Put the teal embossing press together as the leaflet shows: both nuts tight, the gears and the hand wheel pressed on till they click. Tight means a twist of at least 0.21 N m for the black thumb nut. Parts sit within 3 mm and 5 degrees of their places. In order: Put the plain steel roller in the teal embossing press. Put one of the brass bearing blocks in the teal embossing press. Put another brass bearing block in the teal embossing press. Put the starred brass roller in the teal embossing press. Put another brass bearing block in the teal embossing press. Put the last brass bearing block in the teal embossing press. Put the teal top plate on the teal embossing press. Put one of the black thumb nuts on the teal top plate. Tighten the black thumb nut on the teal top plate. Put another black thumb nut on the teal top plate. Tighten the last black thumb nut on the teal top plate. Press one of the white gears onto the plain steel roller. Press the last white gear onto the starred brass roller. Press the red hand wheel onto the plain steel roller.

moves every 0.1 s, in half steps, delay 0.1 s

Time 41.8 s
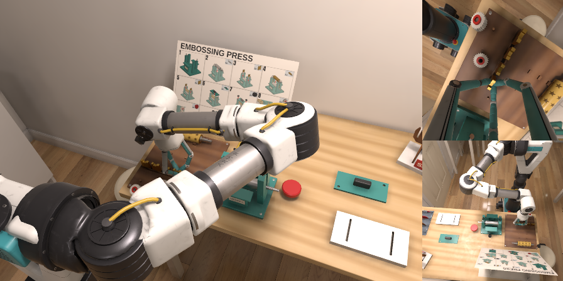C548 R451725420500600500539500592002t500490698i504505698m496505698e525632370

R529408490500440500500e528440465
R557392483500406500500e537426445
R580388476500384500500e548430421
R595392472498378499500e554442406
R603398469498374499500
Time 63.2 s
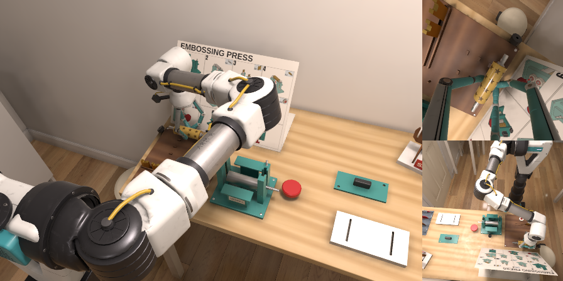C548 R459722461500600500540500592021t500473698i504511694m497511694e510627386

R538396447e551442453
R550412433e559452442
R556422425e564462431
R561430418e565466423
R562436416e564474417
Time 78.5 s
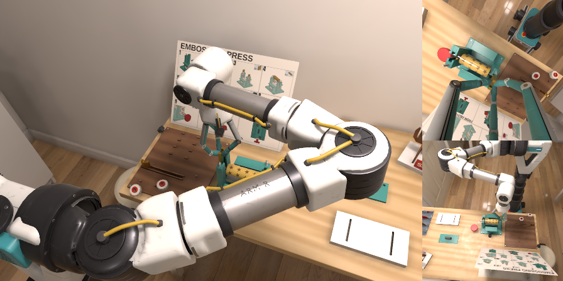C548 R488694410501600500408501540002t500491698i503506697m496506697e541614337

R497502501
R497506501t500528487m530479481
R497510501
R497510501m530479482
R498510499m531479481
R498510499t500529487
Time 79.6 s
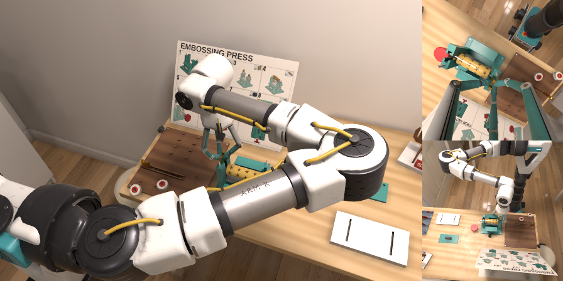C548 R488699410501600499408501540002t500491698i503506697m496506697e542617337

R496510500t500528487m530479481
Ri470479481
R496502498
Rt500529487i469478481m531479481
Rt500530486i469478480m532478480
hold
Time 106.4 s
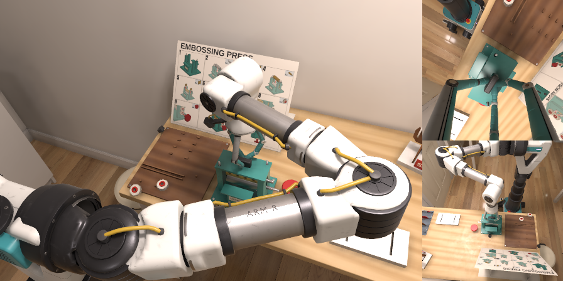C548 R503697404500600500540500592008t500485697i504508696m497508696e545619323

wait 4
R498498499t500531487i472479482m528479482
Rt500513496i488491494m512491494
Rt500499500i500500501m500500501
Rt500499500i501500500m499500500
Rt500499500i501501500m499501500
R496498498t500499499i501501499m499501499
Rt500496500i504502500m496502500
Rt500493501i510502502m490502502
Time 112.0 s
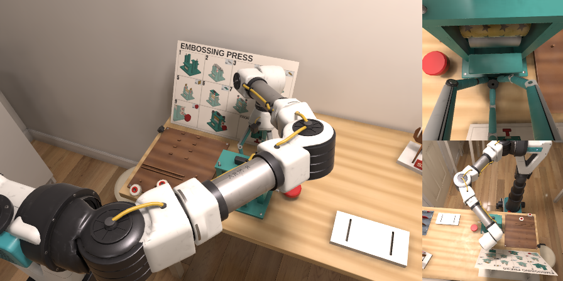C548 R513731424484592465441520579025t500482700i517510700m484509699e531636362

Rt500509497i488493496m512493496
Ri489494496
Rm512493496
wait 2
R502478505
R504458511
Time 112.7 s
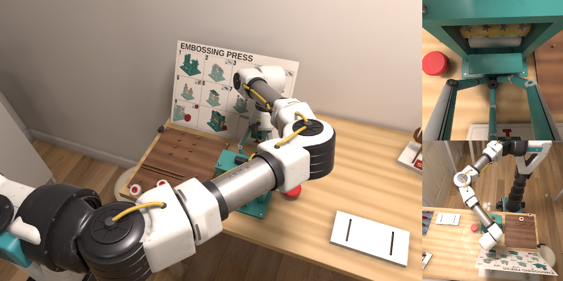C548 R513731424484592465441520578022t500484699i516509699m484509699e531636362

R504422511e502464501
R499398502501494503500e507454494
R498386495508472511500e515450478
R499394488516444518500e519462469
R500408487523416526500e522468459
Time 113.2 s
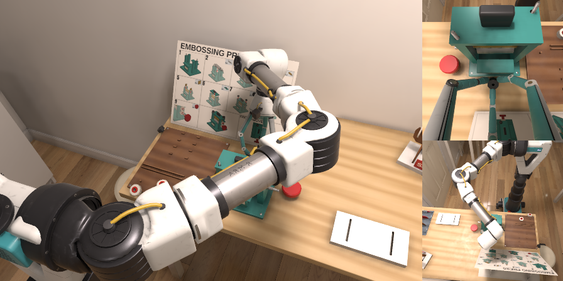C548 R514714425484593466434515573022t500484699i516509699m484509699e533627358

R501424483526400530500
R500430482527390531500t500509498i487494496m514492495
R500436478527388531500t500510497i485493495m516491494
R501436474527386528500t500511496i484492494m518490493e521488450
R504440469527386526500e521486446
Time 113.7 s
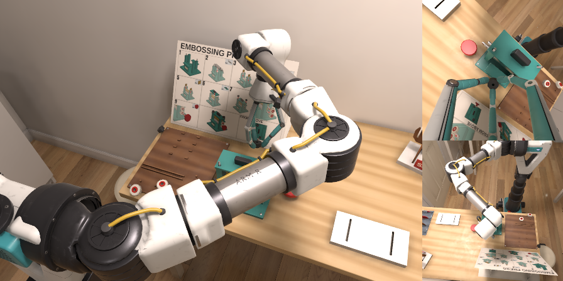C548 R515698422486596474401488507021t500484699i515509699m485509699e538623348

R506442463526384524500
R507448457525384523500
R508458451524384520500
R508464446525384518500
R509472440524384516500
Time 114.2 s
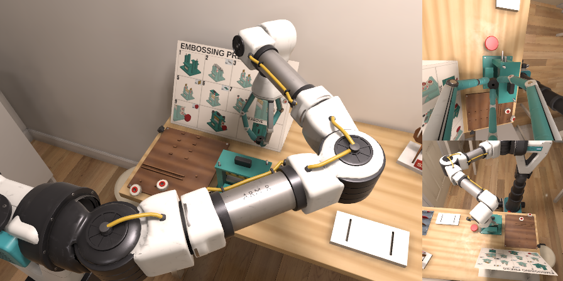C548 R517688414489598483434480427021t500484698i515509699m485509699e543622335

R511482439523384513500e518504416
R509502449520392509500e514506425
R504520464518406509500
R500532480511434505500
R499534493505464503500
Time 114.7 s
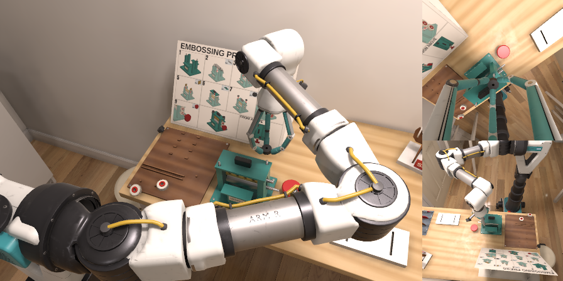C548 R519687404491599491508492401021t500485698i515509699m485509699e545624321

R497524496502486501500t500508498i486493495m516492494
R496510498503496499500t500506499i489495496m513493495
hold
hold
hold
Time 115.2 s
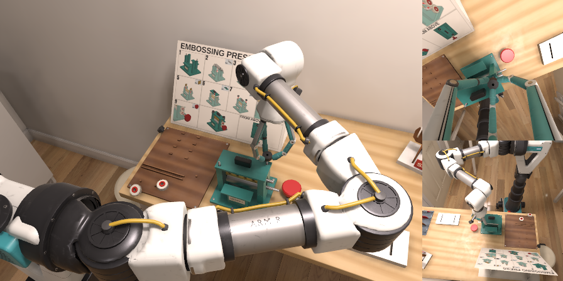C548 R519692403492599492518494402022t500484699i516509699m485509699e545625320

hold
R498500499
R497502501
R497506501
R497508501
R498510499
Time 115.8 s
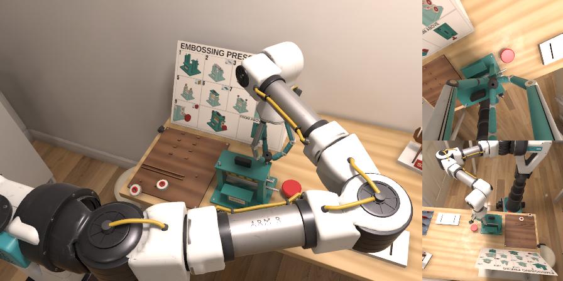C548 R519693404492599492518494402022t500484699i516509699m485509699e545625320

R498510499
R496510498
R498498499t500508497m514494495
Rt500507498i489496497m513494496
hold
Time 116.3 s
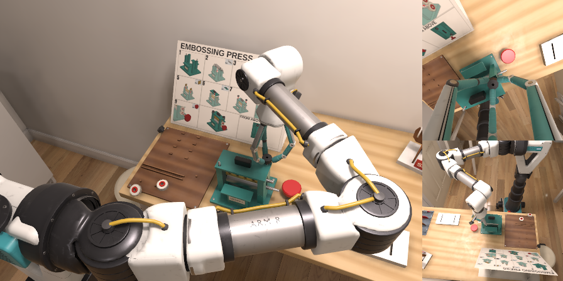C548 R519694403492599492518494402022t500484699i515509699m485509699e545626320

hold
Ri489495496m513493495
hold
hold
R496494498
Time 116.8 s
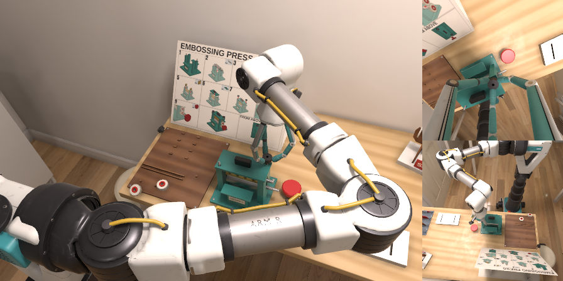C548 R519694404492599492518494402022t500484699i515510699m485509699e545626320

R496488498
hold
R496490498
hold
hold
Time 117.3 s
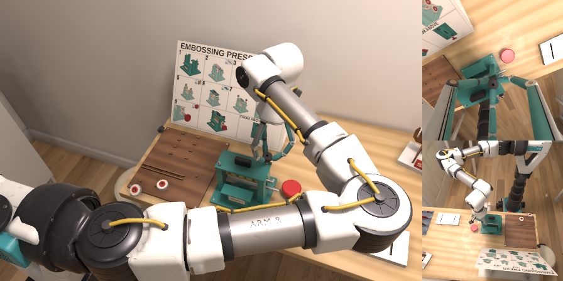C548 R519693403492599492518494402022t500484699i516509699m485509699e545625320

hold
R497498501
R497502501
R497506501
R496510498
R496510498
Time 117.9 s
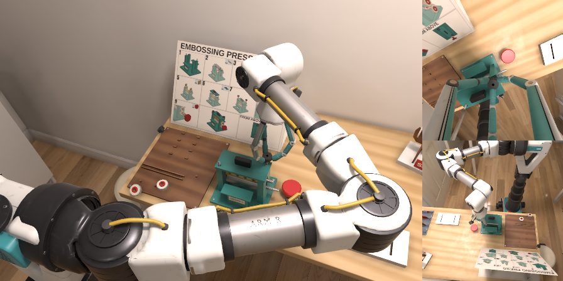C548 R519693404492599492518494402022t500484699i515509699m485509698e545626320

R496512498
R496496498t500509497i487494496m516493495
hold
hold
hold
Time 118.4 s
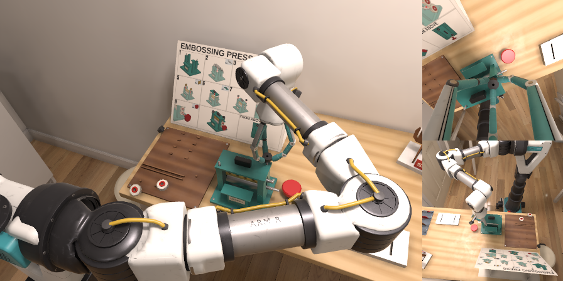C548 R519694404492599492518494402021t500484699i516509699m485510698e545626320

hold
hold
R498498499t500506499i489495497m513493496
R499500502
R497500501t500506498
R495500502
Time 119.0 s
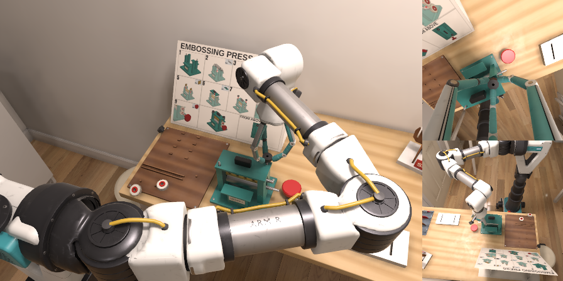C548 R519694404492599492518494402022t500484699i516510699m485510699e545626320

R494498499t500507497i487495496m514492495
R495498497t500508497i485493495m515491494
R495498496t500509497i484492494m517490493
R496498494t500510497i483492494m518489493
R500498496t500506499i488495497m513493496
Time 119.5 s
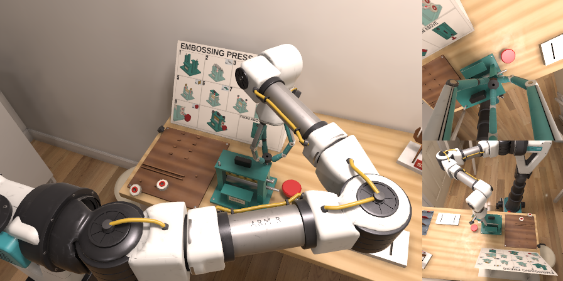C548 R519694403492599492518494402021t500485698i516509699m485510698e545626320

R502498496
R502498501
R501498503
R498498504
R496498503
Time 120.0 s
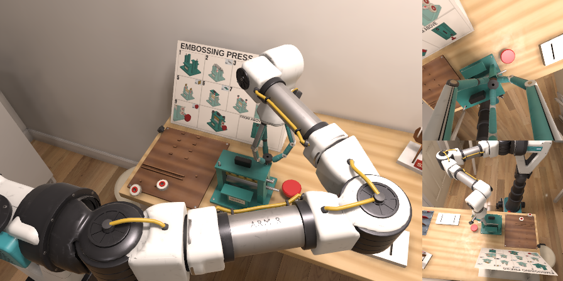C548 R520694404492599492518494402022t500484699i515510699m485510699e545626320

hold
R496496498t500508497i486493495m516491494
R496496498t500510497i484492494m518490493
Rm519490493
Rt499506498i489495496m514493495
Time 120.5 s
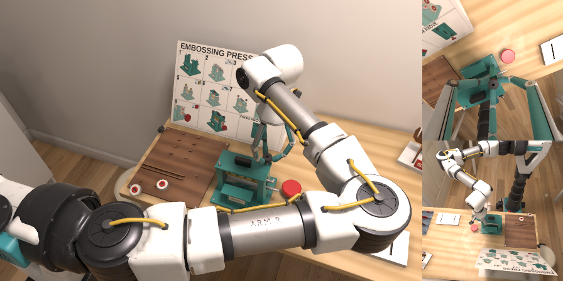C548 R519694404492599492518494402021t500485699i515510699m485510699e545626320

hold
R496498498
hold
R496500498
R496504498
R498508499
R498508499
R498508499
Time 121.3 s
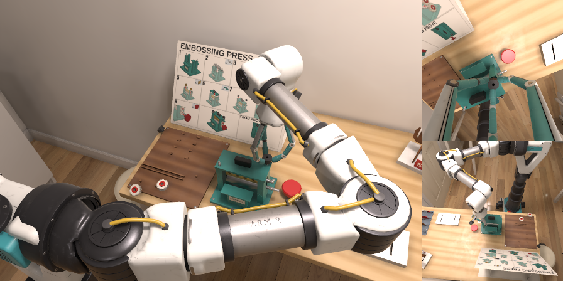C548 R519695404492599492518494402022t500484699i515510699m485510699e545627320

R498510499
R498508499
hold
R498496499t499507498i487493495m517491494
Rt499507498
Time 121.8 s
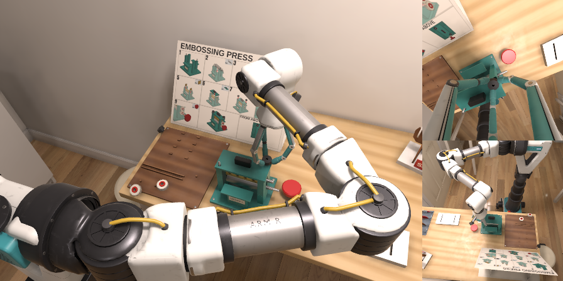C548 R519696404492599492518494402021t500485698i515510699m484510699e545627320

Rt499507498
Rt499507498
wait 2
Rt500504499i493497498m509495497
Rt500499500i500500501m500500501
Ri501500500m499501500
Rt500498500i501501500m499501500
Rt500498500i502501499m499501499
Rt500497500i502501500m498501500
Rt500492500i507503500m494503500
Rt500492500
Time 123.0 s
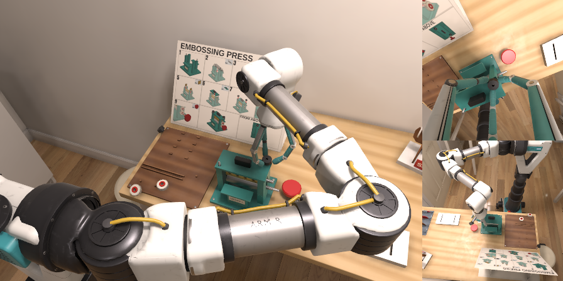C548 R520696404492599492518494402029t500480699i518511699m481512699e545627320

hold
Rt500497501
hold
hold
R494492495509500491500
R491488491517498484500t500503500i499499500m502498500
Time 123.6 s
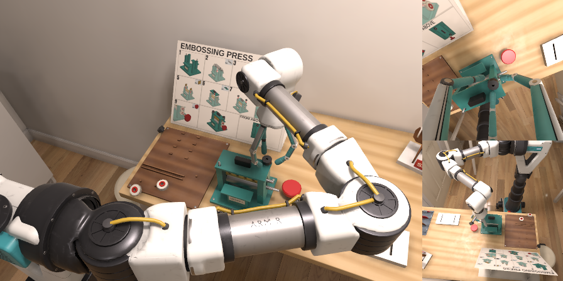C548 R519696404493600493518494402043t500472700i523514699m476514699e545627319

R492494489516490485500t500503499i498498499m503498499
R494502493511482492500t500508498i492495498m509495498
R496508498504482497500t500501500i501500500m500500501
Rt500504499i496498499m505497499
Rt500498501i502501502m498501501
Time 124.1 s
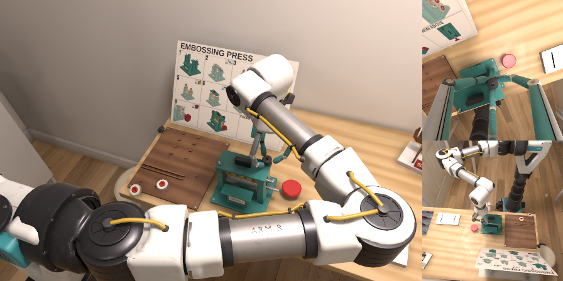C548 R519697403500600500527500404033t500477699i520511698m480511699e546627315

hold
hold
hold
Rt500505500i495497500m504498500
hold
Rt500505500i495498500m504498500
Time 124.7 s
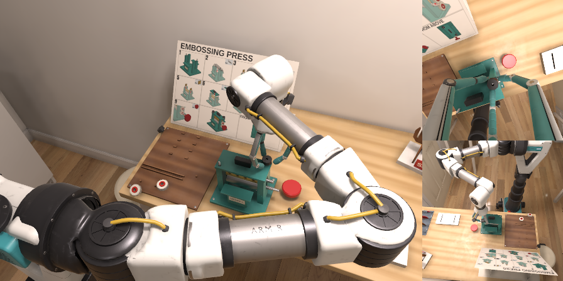C548 R519697403500600500527500404026t500480699i517510700m483510699e546627315

Rt500503499i496498498m503498499
Rt500507498i490494496m509495497
Rt500509497i488493495m512493496
R496496498500526500500
R496496498500574500500
R496496498498616499500t500509497i488494496m511493496
R498496499498640499500i486495496m511492496e500500500
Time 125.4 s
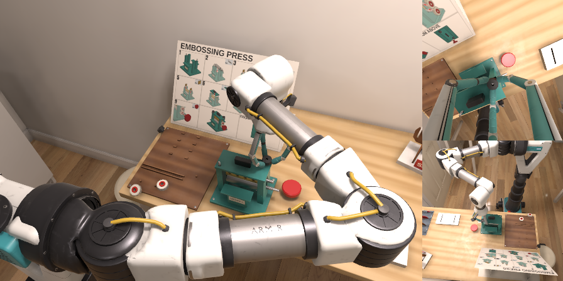C548 R519697403500600500503500400022t500483699i516507699m486509699e546628315

R498496499500648500500
R496496498501650498500t500510497i485494495m512491495
R496496498501650498500t500511496i483493494m514490494e501498494
R496496498500650500500i482493494m515489494
R496496500500650500500
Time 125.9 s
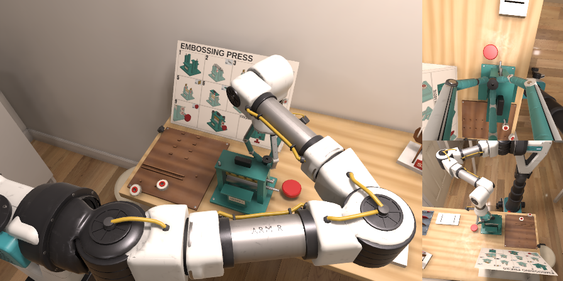C548 R519697403500600500413500451021t500483698i515508699m485509699e546627315

R496496500500648500500
R497496501500648500500e500498500
R497496501500650500500
R497496501500650500500
R497496501500650500500
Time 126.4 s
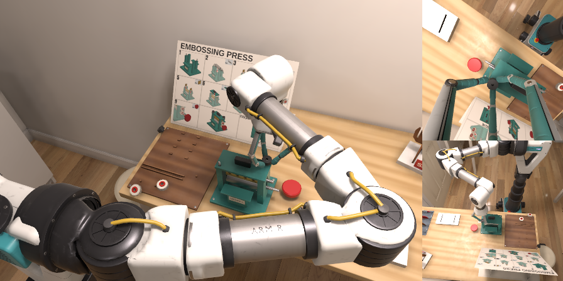C548 R519697403500600500418500557021t500483698i515507699m486509699e546628315

R498496499500650500500e499498497
R498496499501650498500
R498496499501650498500
R498496499500650500500
R498496499500650500500e501500494
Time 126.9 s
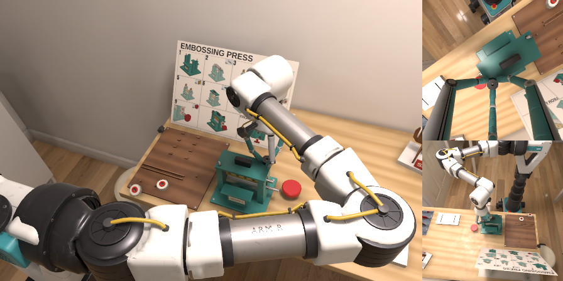C548 R519697403500600500515500599021t500483698i515507699m485509699e546628315

R498496499500648500500
R498496499500648500500t500512497i482495494
R498496499500650500500e501496494
R498496499500650500500
R498496499500650500500
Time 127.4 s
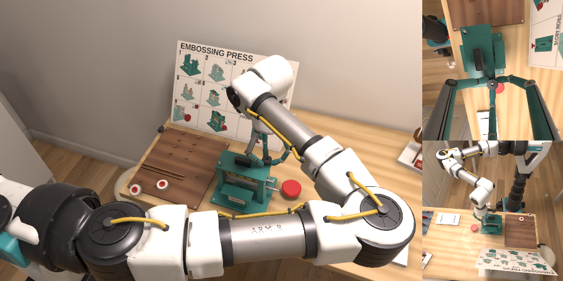C548 R519697403500600500595500531021t500483699i515508699m485508699e546627315

R498496499500650500500
R496496498500650500500
R496496498498622499500t500506498i491497497m508495497e500496500
R496496498499576497500t500499500i500499500m500499500
Ri501500500m499500500
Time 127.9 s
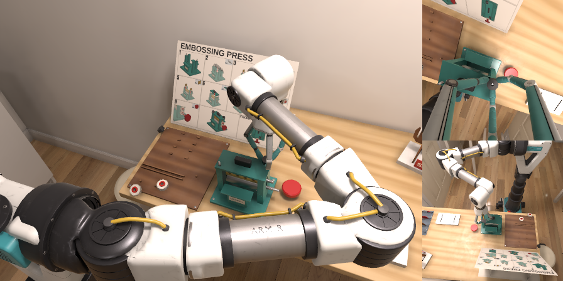C548 R519697403500600500575500434022t500483699i515508699m485509699e546627316

Rt500498500i501501500m499500500
Rt500498500i501502500m498501500
Rt500497500i501502500m498501500
Rt500493500i507505500m494504500
Rm494503500
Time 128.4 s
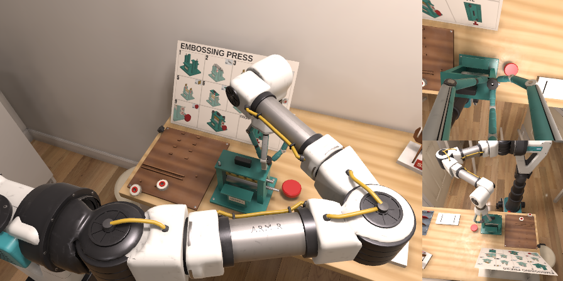C548 R519697403500600500569499428029t500478699i518510699m482510699e546627316

Rt500495501m495503500
Rm498501500
R498494499
R498488499
R498486499502474501500
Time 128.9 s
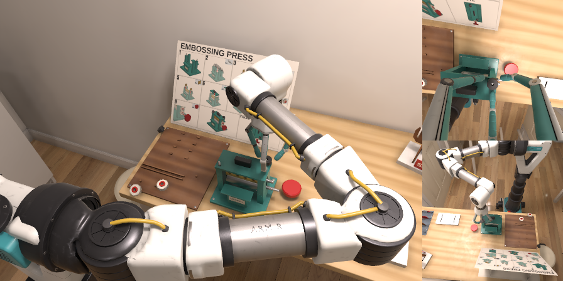C548 R519696403500600499570499428043t500472700i524514699m476514699e546627316

R496490498500426500500
R496496498500382500500
R496498498500358500500
R498498499500352500500e500498496
R498498499500350500500
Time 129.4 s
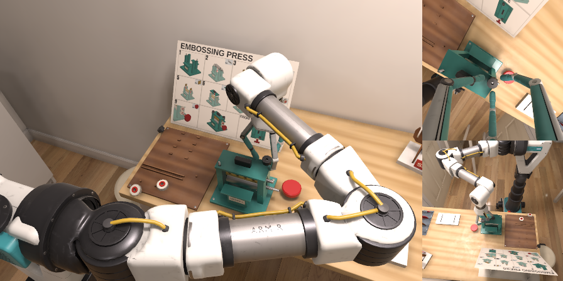C548 R519695403500600500599500488043t500472700i524514699m476514699e546627315

R496498498500350500500
R496498498500350500500
R496498498500350500500
R498496499500350500500e500498496
R498496499498350499500
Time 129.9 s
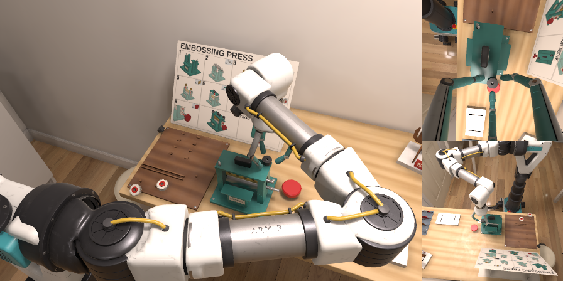C548 R519695403500600500554500584043t500472700i524514699m476514699e546627315

R498496499500350500500
R496498498500350500500
R496498498500350500500
R496498498500350500500e500498500
R496498500500350500500
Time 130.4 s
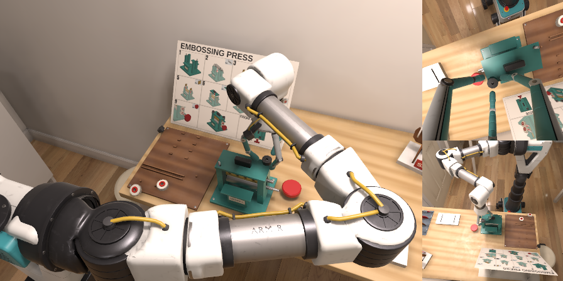C548 R519695403500600500448500586042t500472700i524514699m476514699e546628315

R497498501500350500500
R498496499500348500500
R498496499500348500500t500502500i499500500m501500500e501498494
R496498498500350500500t500506499i494496499m506496499
R496498498501350498500t500503500i498499500m502499500
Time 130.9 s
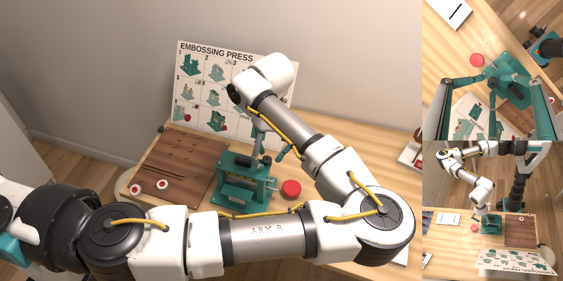C548 R519695403499600500400499490041t500473700i523514699m476514699e546627316

R496498498501350498500t500503499i497498499m503498499
R498496499500350500500t500500501i501500501m500500501e501500494
R498496499500350500500
R496500498500350500500
R496506498500350500500
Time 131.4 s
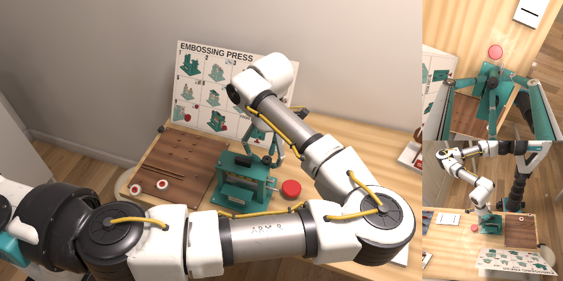C548 R519695403500600500465500406035t500476700i521512700m479512700e546627316

R496506498500376500500e501500494
R498504499500424500500
hold
R496498498500490500500
hold
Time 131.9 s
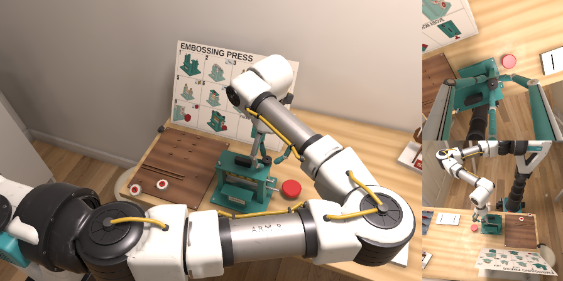C548 R519697403500600500531499405035t500476700i521512700m480512700e546627316

hold
Rt500505500i497499500m503498500
Rt500506500i495498500m505497500
Ri495498500
Rt500505499i495497499m505498499
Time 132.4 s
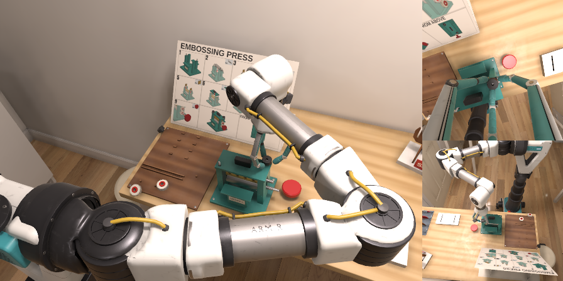C548 R519697403500600500531500405025t500481700i517510700m483509700e546627316

R498498499500508500500t500509497i492495497m509495497
R498498499500550500500t500506498i495497498m506497498
R498496499500598500500t500504498
R499496497500632500500
R499496497501646498500t500503499i497499499m503496498
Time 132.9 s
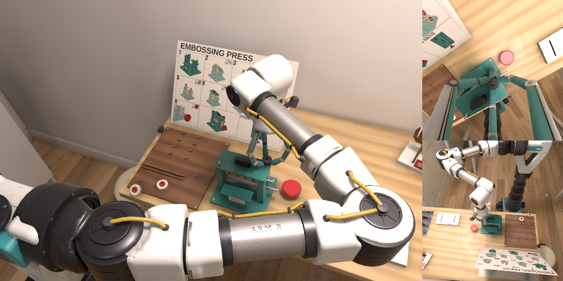C548 R519697403500600500486500401023t500483699i516509699m485510700e546628316

R497496496501650498500t500504499i495498498m504496498e500498496
R496496498501650498500t500507498i492497497m508494497
R496496498500650500500t500510497i489495496m511493496
R496496498500650500500t500511496i487494495m513492495
R496496498500650500500t500511497i487494496e501498494
